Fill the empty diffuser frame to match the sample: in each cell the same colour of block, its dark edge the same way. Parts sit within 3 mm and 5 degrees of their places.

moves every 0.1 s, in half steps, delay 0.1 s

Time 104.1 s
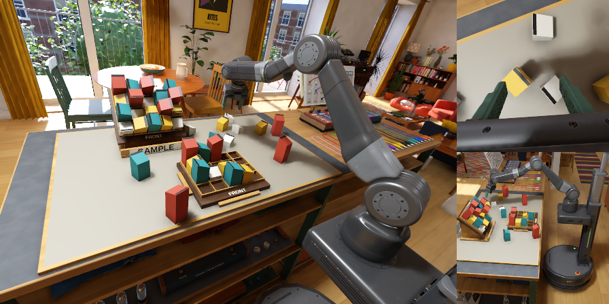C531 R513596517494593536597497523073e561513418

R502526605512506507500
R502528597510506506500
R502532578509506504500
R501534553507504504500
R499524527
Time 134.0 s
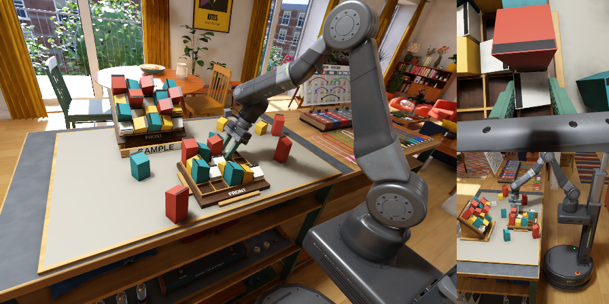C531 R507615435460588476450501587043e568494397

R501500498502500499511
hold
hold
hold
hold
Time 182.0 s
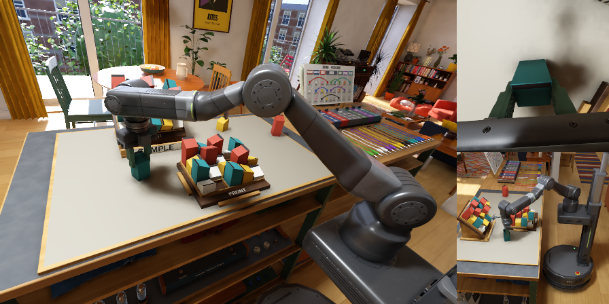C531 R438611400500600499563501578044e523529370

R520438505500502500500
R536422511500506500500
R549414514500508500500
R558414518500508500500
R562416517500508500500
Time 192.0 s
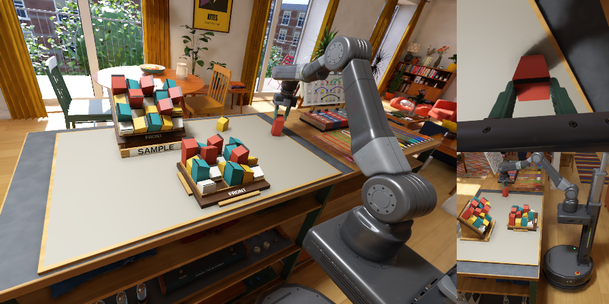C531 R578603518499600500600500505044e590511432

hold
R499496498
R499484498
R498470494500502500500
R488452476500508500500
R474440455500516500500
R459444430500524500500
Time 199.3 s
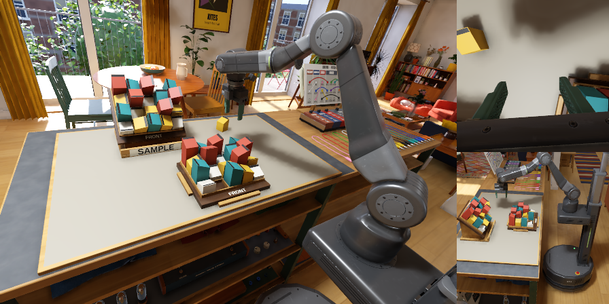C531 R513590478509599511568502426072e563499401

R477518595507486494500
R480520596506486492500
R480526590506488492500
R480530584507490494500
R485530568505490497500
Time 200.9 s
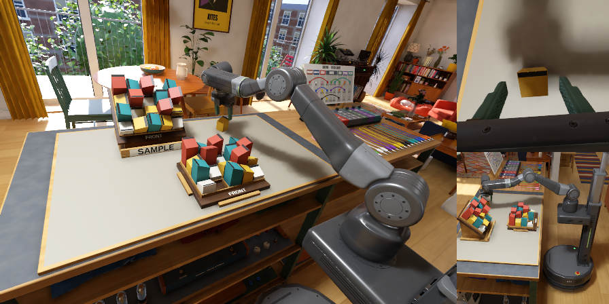C531 R505608513516597520579500438072e547537425

R501530498
hold
R502502499
hold
R502498499500500500461
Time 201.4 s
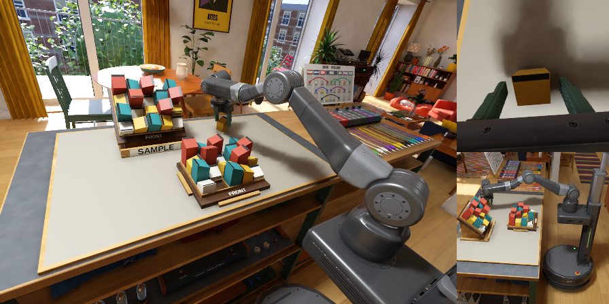C531 R505616513516597520578500437072e546540426

hold
hold
hold
hold
hold
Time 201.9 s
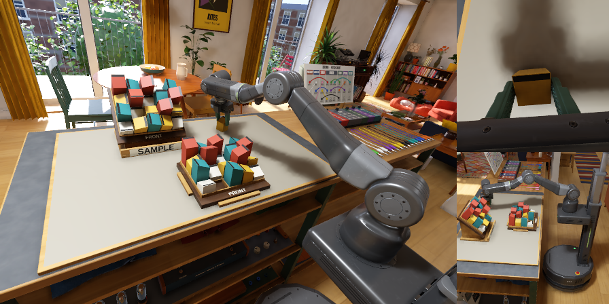C531 R505616513516597520578500437044e546540426

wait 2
R502492499
R502480499
R503460487
R504444468500502500500
R502436444500504500500
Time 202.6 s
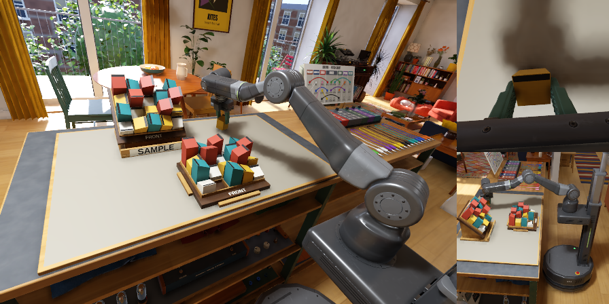C531 R505612512516597520578500437044e547538425

R503440423498506501500
R502444411498508501500
R503448408500510500500
R502452406500510500500
R504452404498508501500
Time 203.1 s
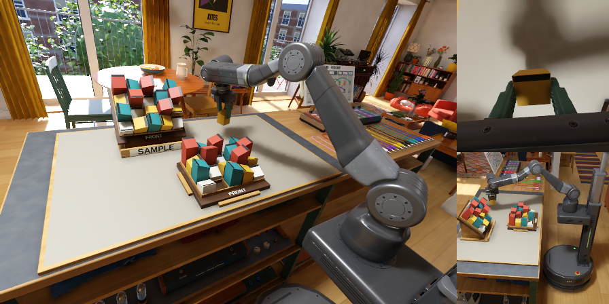C531 R505597492517597519574500433044e551516411

R504450406498508501500
R502450406500508500500
R502452406500508500500
R502452406498508501500
R502454406498510501500
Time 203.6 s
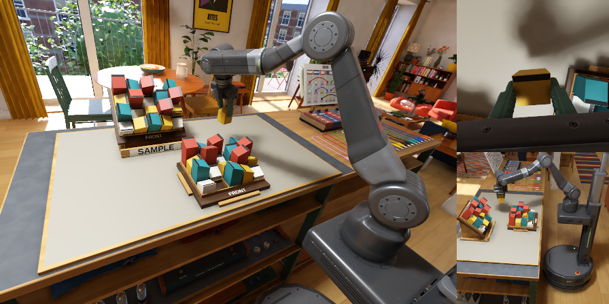C531 R505584467518597518569501427044e557500394

R502454404499510498500
R503464402499508498500
R505482400498508501500
R504494398498510501500
R504498396500510500500
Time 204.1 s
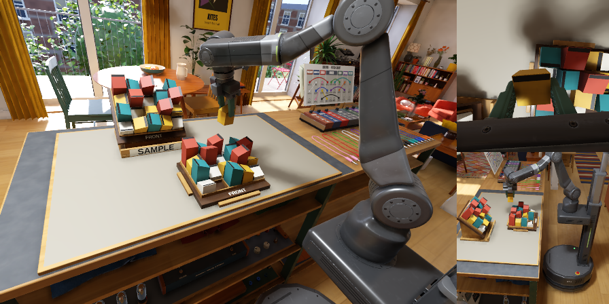C531 R505575441520597516563500422044e565489379

R503498394500510500500
R503498394498510501500
R504500396498510501500
R502504398500510500500
R502518404500508500500
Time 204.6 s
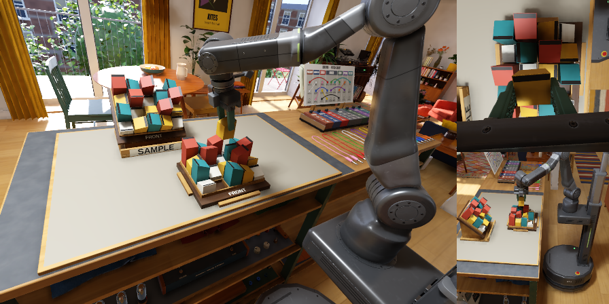C531 R505575412521597514555500416044e570484367

R503536417498506501500
R504546437498506501500
R504542460
R503528479500502500500
R502512491
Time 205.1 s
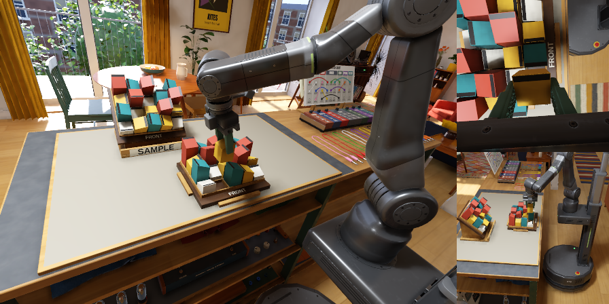C531 R505584393522597513550500413044e570483360

hold
hold
R504512501
R504528501498500501500
R502546501
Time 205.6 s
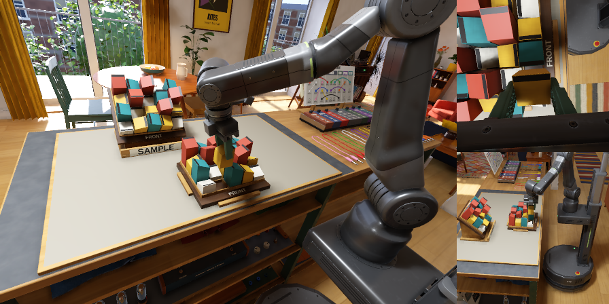C531 R506588391522597513550500413044e569484359

R502556501
R502562499
R504562499
R502548499
R502534499500500500500
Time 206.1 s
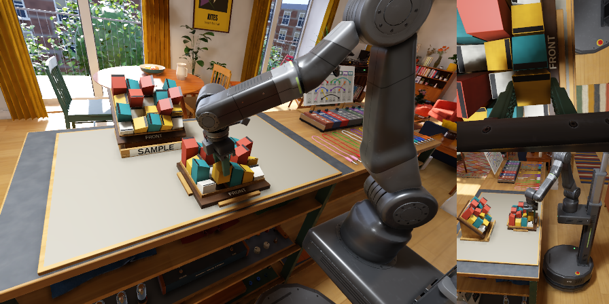C531 R506604391523597512550499413044e561488361

R502522499
R502520499
R502520501
R502520501
R502512499
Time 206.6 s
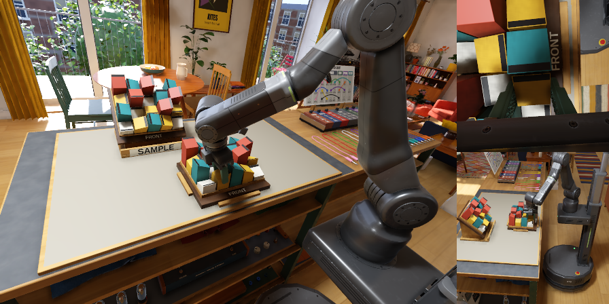C531 R505610392523597512550499413044e557491361

hold
R504500499
hold
R504500499500500500511
hold
hold
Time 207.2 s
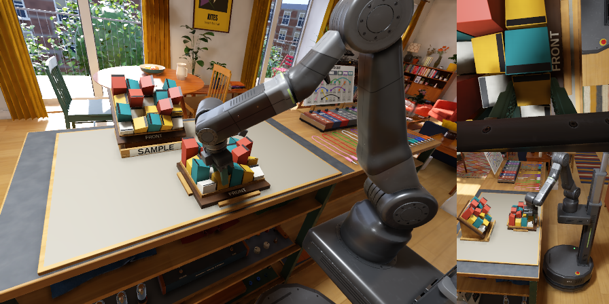C531 R506611391523597513550500413045e556491361

hold
R502496501
R501480502
R500462500500500500540
R502444499500500500540
R504432499499500502535
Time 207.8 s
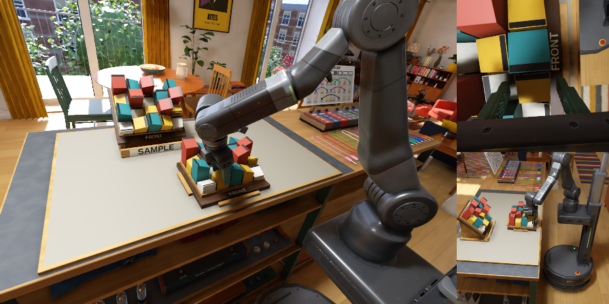C531 R505608392523597513550500413075e558490361

R509424496496500507500
R517420494493500512500
R525410492491500515500
R526404489490500517500
R524406488490500517500
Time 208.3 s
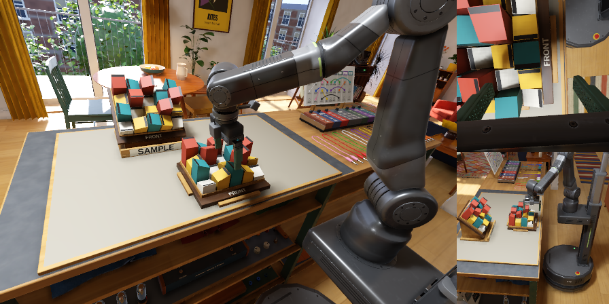C531 R508587390515599508550500413110e575481360

R522414490490500517500
R517432494491500515500
R515450494494500510500
R507474496
R504492499498500501500
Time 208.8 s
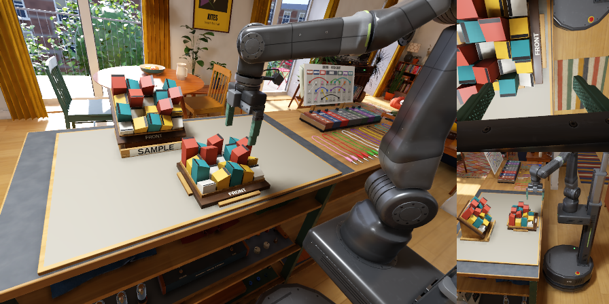C531 R513566388500600500550500413110e595475358

hold
hold
hold
hold
hold
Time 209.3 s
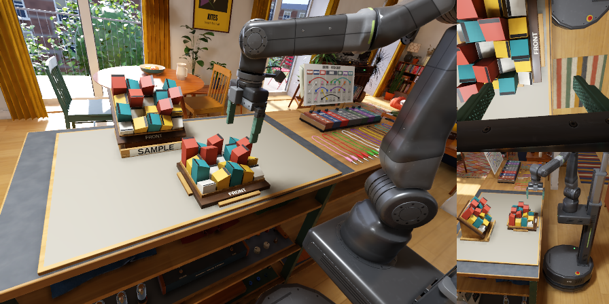C531 R514565388500600500550500413110e595475358

hold
hold
hold
hold
hold
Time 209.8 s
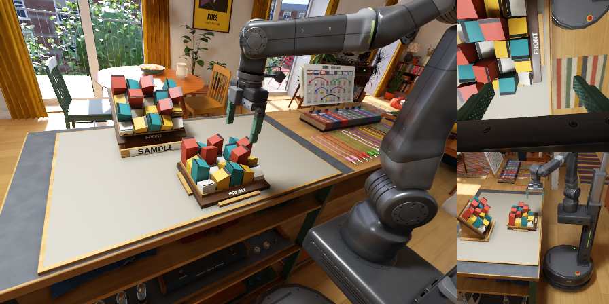C531 R513566388500600500550500413110e595475358

done
